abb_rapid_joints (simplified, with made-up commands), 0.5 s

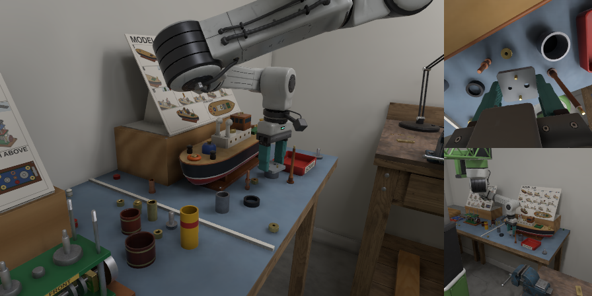R joints -32 72 117 130 -58 -83 -77, 525 -149 75, 0 0 -100, -47 -88 0, 59. Torso joints 553. Base. Camera 428 626 376, 29 -90 -32, -95 -31 3
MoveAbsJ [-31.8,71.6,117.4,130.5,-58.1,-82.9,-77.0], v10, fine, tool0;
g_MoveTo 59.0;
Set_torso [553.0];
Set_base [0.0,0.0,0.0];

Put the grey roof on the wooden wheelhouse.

MoveAbsJ [-25.1,82.5,112.4,130.3,-69.3,-78.4,-44.8], v150, fine, tool0;
g_MoveTo 52.4;
Set_base [0.1,0.0,0.0];
